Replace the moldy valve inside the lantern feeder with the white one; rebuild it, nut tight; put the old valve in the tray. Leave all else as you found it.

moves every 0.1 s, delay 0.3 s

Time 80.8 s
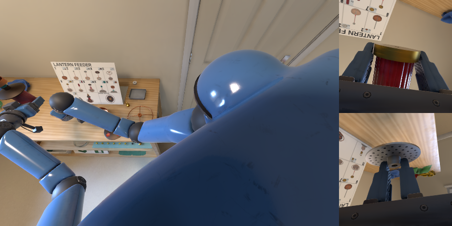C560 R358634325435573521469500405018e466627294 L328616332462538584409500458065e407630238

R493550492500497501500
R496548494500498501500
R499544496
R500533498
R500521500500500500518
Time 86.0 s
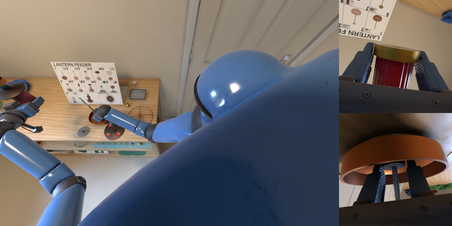C560 R372681346437573527460500408036e482639298 L328616332462538584409500458065e407630238

R501499499500500500494
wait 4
R500500500
hold
hold
R501489500
R501477500
R501464500
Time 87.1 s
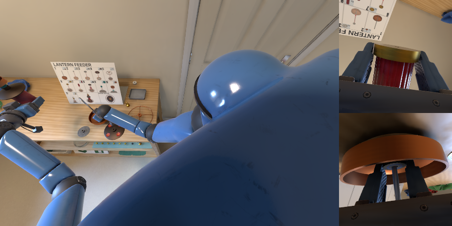C560 R372681346437573527460500408032e482639298 L328616332462538584409500458065e407630238

R500455500
R500451500
R500450500
R500450500
R500450500
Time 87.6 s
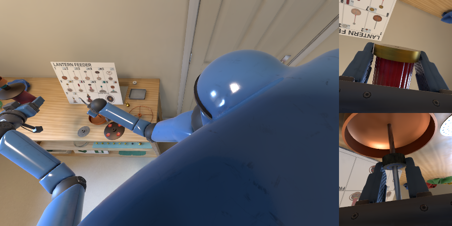C560 R372664346437573527460500408032e481638299 L328616332462538584409500458065e407630238

R501450500
R501450500
R500451499
R501454500
R505466501500501500500
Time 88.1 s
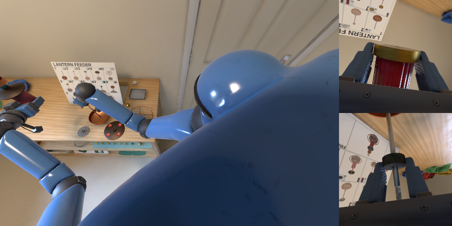C560 R372636346437573527460500408032e474632302 L328616332462538584409500458065e407630238

R511482503
R521500506500502500500
R531515509500503500500 L501498500
R535528511500503500500
R535537511500503500500
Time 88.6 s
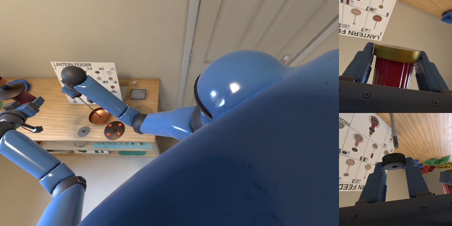C560 R375618347438573528459500409032e468626305 L328616332462538584409500458065e407630238

R530544510500503500500
R524548509500504500500
R520550507500504500500
R518552506500504500500
R517552507500504500500
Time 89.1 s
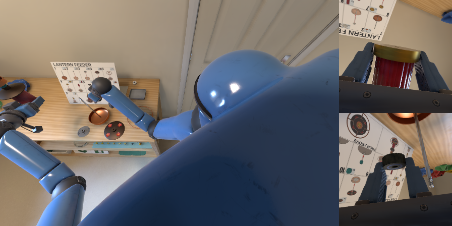C560 R392638353439573531454500411032e484639303 L328616332462538584409500458065e406630238

R517551507500504500500
R515551506500504500500
R511548504
R506537501501501500500
R502524500501500500516
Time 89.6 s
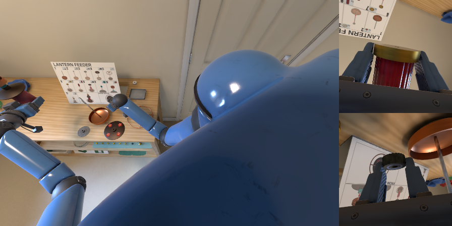C560 R402667357442573536447500415032e499648296 L328616332462538584409500458065e407630238

R500511499500500500500
R500502500
hold
hold
hold
